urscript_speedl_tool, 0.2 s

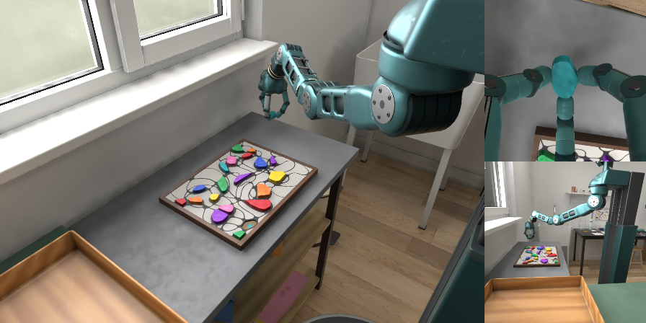R 100 603 1135, 0 100 0, 58 0 -82, 27, tips 0 -22 152, 19 11 153, -18 10 152. Base. Camera 1447, 0 58 81, 100 1 0

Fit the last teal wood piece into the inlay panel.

speedl(in_tool([0.002, -0.002, -0.113, 0.00, 0.00, 0.00]), a=5)
rq_move(235)
set_thumb([0.000, 0.000, 0.000])
set_index([0.000, 0.000, 0.000])
set_middle([0.000, 0.000, 0.000])
set_base([0.000, 0.000, 0.00])
